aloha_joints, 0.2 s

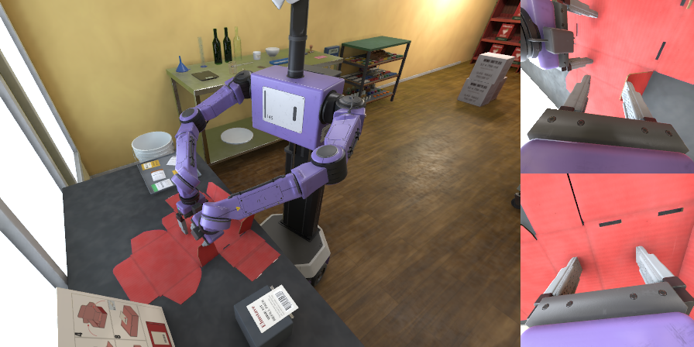R joints 69 19 95 70 -78 -97 -6, 561 -74 15, 0 0 -100, -100 6 0, 94. L joints 84 21 78 56 -33 -71 38, 620 45 93, -4 -56 -83, 6 83 -56, 56. Torso joints 765. Base. Camera 908 563 763, -60 -52 -61, -65 76 -2
[1.473, 0.370, 1.358, 0.982, -0.582, -1.244, 0.666, 0.59, 1.207, 0.332, 1.652, 1.215, -1.360, -1.699, -0.100, 1.00, 0.765, 0.000, 0.000, 0.000]

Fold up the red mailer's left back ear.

[1.466, 0.359, 1.361, 0.957, -0.575, -1.253, 0.657, 0.60, 1.188, 0.321, 1.646, 1.191, -1.381, -1.671, -0.123, 1.00, 0.764, 0.000, 0.000, 0.000]
